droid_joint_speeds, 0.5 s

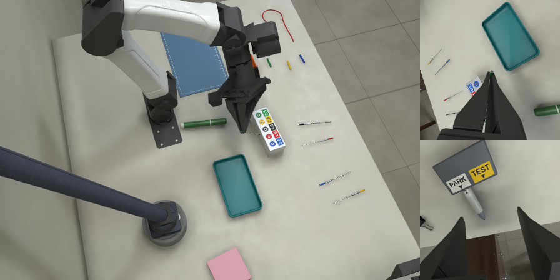R joints -1 24 74 81 87 0, 398 -297 127, 2 5 -100, 1 100 5, 75. L joints 10 -21 133 55 52 57, 227 133 132, 7 -64 -76, -65 55 -52, 3. Camera 42 -234 918, 12 41 -90, 96 -29 0

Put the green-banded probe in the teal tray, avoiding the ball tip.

[0.00, 0.00, 0.00, 0.00, 0.00, 0.00, 0.00, 0.57, -0.08, 0.07, -0.26, 0.38, -0.59, 1.00]
